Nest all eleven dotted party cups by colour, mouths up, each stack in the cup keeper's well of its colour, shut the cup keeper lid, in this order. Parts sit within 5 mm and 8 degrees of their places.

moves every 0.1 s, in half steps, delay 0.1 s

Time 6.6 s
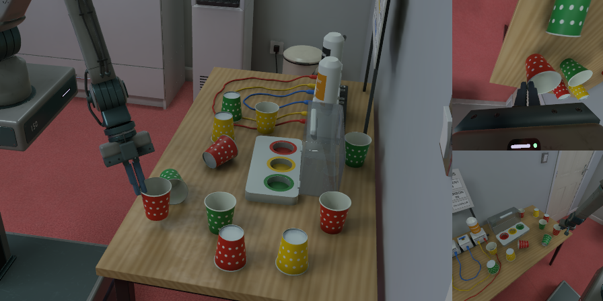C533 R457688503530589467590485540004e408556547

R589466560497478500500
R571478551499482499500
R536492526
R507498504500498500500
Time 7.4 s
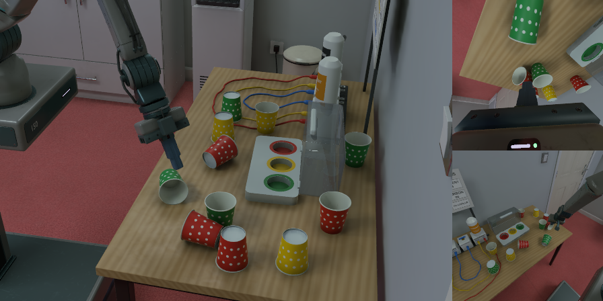C533 R476680515535589471583486554000e414555564

R516472501494484506510
R528464502492476509509
R538468500490472510512
R547480500488468510500
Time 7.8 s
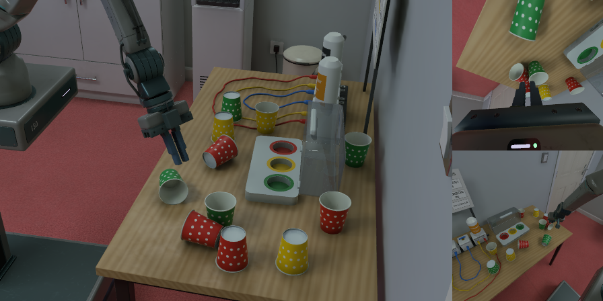C533 R479675515535589471577490563008e415554568

R551494502488468510507
R550512503486468509500
R547524503486468509505
R547530503487468507500
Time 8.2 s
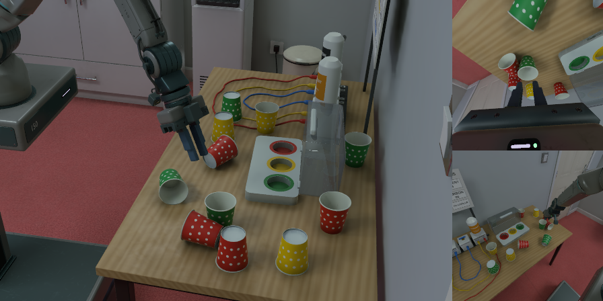C533 R489673516535589471560502580021e419558571

R544532503487470507500
R535528503489474506500
R528520505492480503500
R516510501494490500500
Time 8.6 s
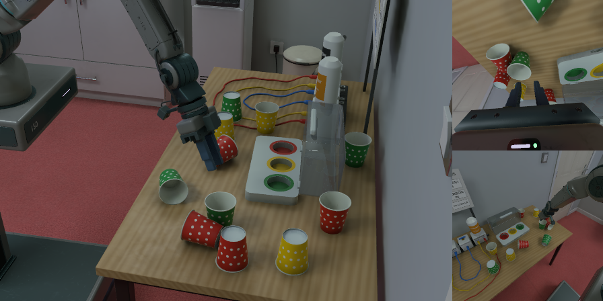C533 R499680517537588471539513591026e426566569

hold
R500500500500498500500
hold
hold
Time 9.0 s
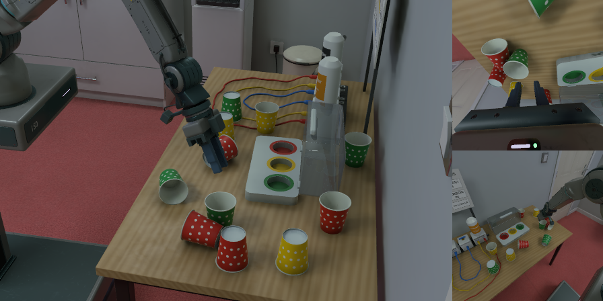C533 R500681517537588471536515592026e427566569

R503514497
R507530493
R511542488500502500500
R511546488
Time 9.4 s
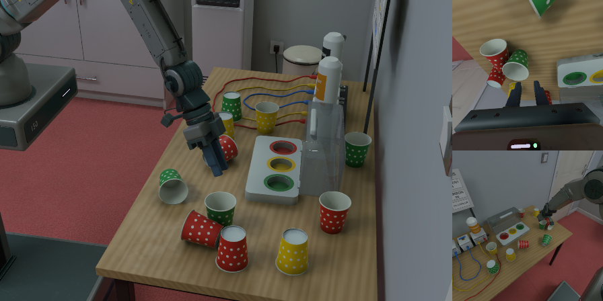C533 R501684516538588471536515592026e428568567

R511548488
R511548488
R510536490
R506524494
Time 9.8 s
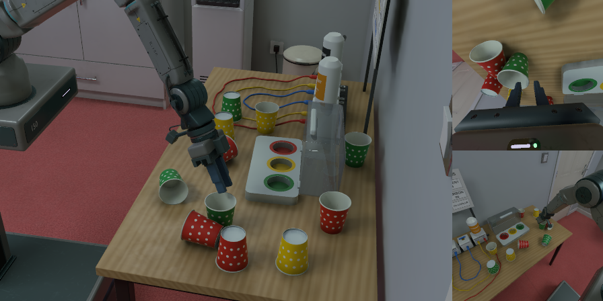C533 R503695514537588471536515592026e433576564

hold
hold
hold
R500500500500500500474
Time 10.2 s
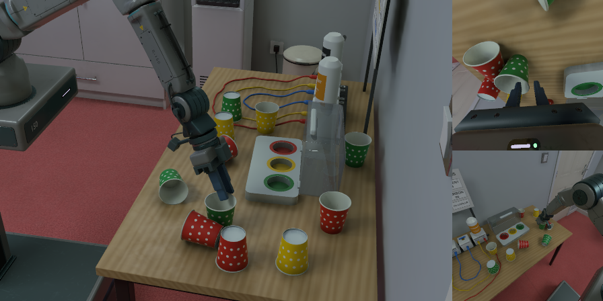C533 R504698513537588471536515592026e434578562

hold
hold
hold
hold
